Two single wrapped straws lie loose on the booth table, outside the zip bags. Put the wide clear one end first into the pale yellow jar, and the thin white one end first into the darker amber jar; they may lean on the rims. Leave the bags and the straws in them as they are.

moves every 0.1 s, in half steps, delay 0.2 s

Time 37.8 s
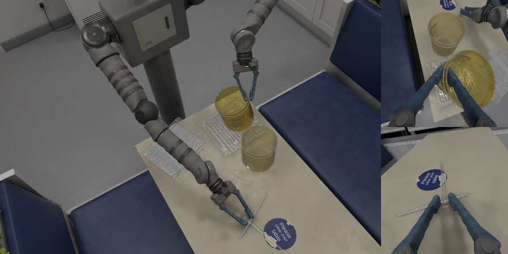C555 R517831363560552440429500429021e424765457 L529785477504584446400500492004e570701577

hold
R500500500500502500491
hold
hold
hold
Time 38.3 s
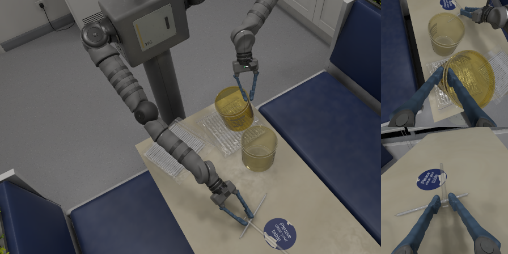C555 R517831363560552439429500430021e424766458 L529785477504584446400500492004e570701577

hold
hold
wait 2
R497498501500496500500
R495496504500494500500
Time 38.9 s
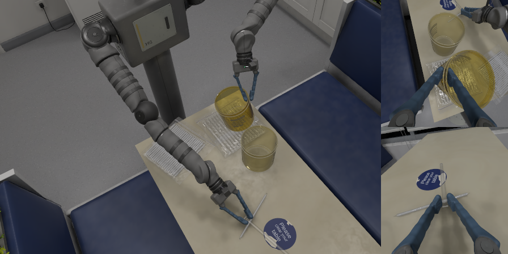C555 R517831363560552439429500430013e424766458 L529785477504584446400500492004e570701577

R488494507500492500500
R482492512500492500500
R475494520500492500500
R469496525500492500500
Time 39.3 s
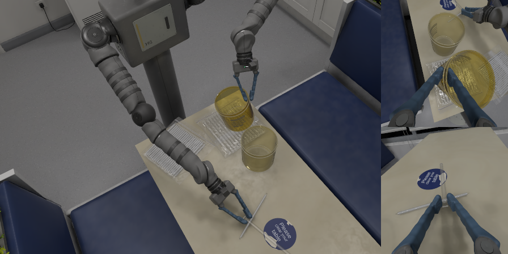C555 R516830364562552441431500427013e418769456 L529785477504584446400500492004e570701577

R465496527502492501500
R462496528502492501500
R460496529502492501500
R460498529
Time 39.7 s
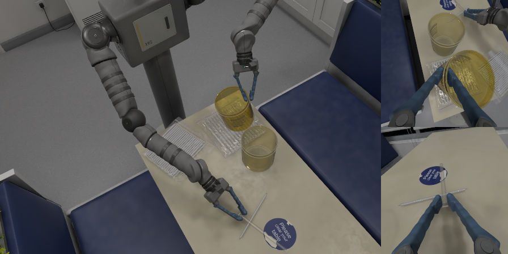C555 R511829368564553444434500425013e406775455 L529785477504584446400500492004e570701577

R467498524502496501500
R472500520502496501500
R478500515
R485500512
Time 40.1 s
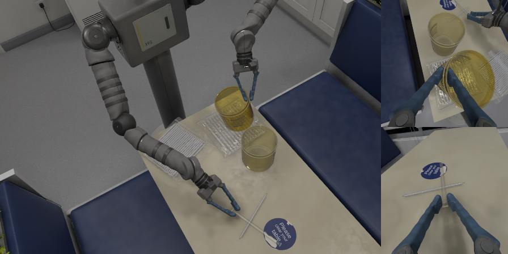C555 R505829372565554446436500423013e396779455 L529785477504584446400500492004e570701577

hold
hold
hold
hold
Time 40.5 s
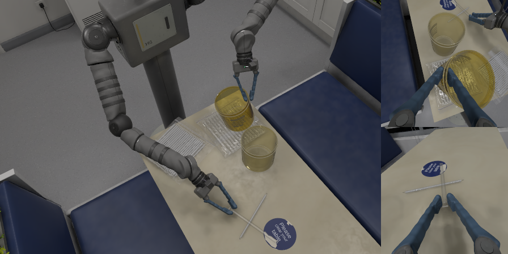C555 R503829373565554447437500422013e393780455 L529785477504584446400500492004e570701577

R500502500
R500504500500500500511
hold
hold
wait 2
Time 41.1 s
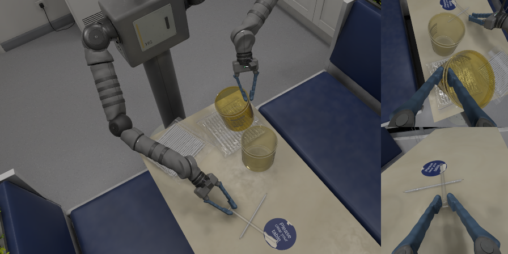C555 R503829373565554447437500422024e393780455 L529785477504584446400500492004e570701577

R505504496502500504500
R511508491504500508500
R516510487508502510500
R518510488509502511500
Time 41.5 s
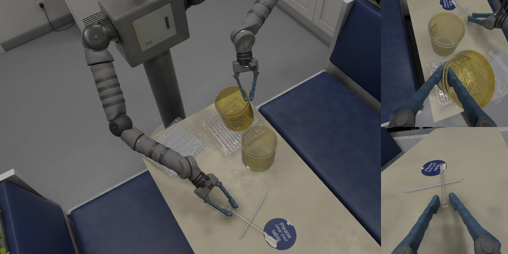C555 R504830373564556448437500422024e394779454 L529785477504584446400500492004e570701577

R513508492
R509504494506500506500
R503504495502500504500
hold
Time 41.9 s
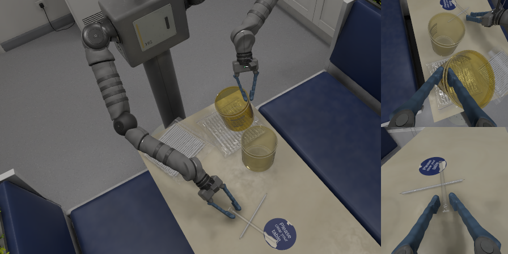C555 R506831371562560449436500423024e399775453 L529785477504584446400500492004e570701577

hold
hold
R500500500500500500486
hold
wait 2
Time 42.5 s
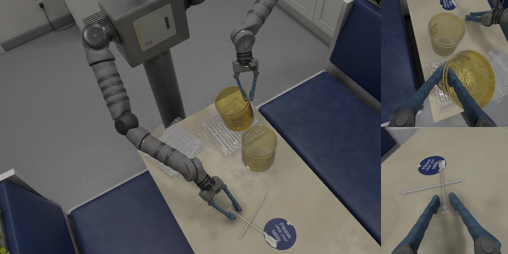C555 R506832370561562450436500423024e401774452 L529785477504584446400500492004e570701577

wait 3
R500500500500500500497
R500500500500500500497
R500500500500500500497
R500500500500500500497
R500500500500500500497
R500500500500500500497
R500494500500500500497
R499484502500500500497
R501472503498498503497
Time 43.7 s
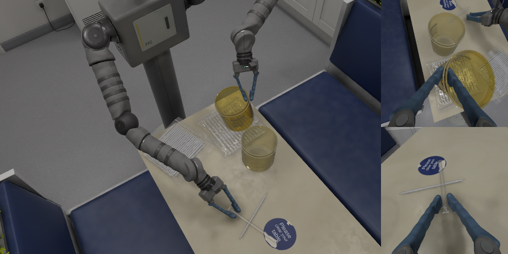C555 R506832370561562450436500423013e401774452 L529785477504584446400500492004e570701577

R501462503495492508497
R501452503490486515500
R501446503487480523500
R501444506484474528500
